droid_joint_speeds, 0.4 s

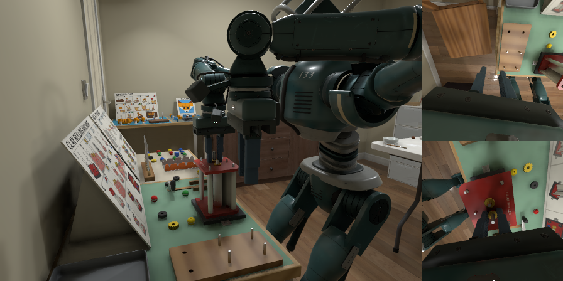R joints 104 6 -101 91 -76 80 -7, 407 50 158, 0 0 -100, 100 0 0, 20. L joints 126 63 -120 96 -74 91 19, 454 371 227, 0 0 -100, -17 -99 0, 29. Torso joints 365. Base. Camera 633 746 372, -29 -93 -22, -95 30 -1

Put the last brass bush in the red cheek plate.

[-0.02, 0.00, -0.01, 0.00, -0.02, -0.01, 0.01, 1.00, 0.00, 0.00, 0.00, 0.00, 0.00, 0.00, 0.00, 0.74, 0.000, 0.000, 0.000, 0.000]
